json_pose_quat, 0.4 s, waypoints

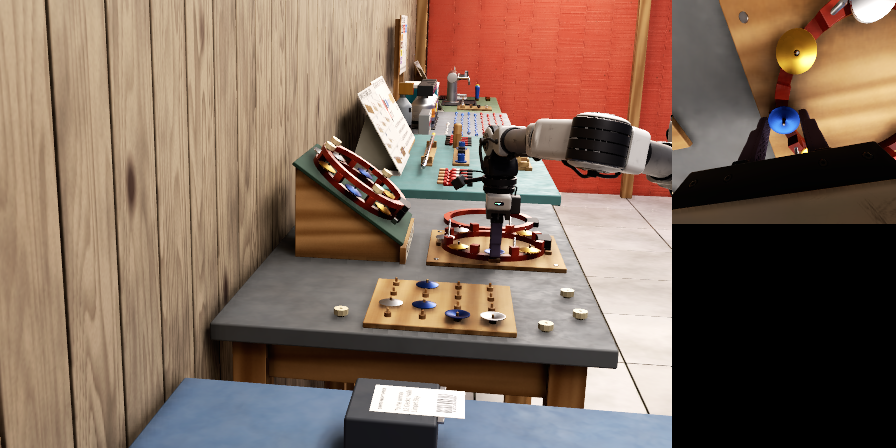R 607 -95 37, 0 0 -100, -7 -100 0, 41. Base. Camera 798 1612 490, 8 -97 -23, -100 -9 1
{"arm": {"position": [0.607, -0.095, 0.037], "rotation": [0.002, 0.999, -0.034, 0.002], "gripper": 0.041}, "base": [0.000, 0.000, 0.000]}

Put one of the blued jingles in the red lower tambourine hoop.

{"arm": {"position": [0.607, -0.095, 0.036], "gripper": 0.054}}
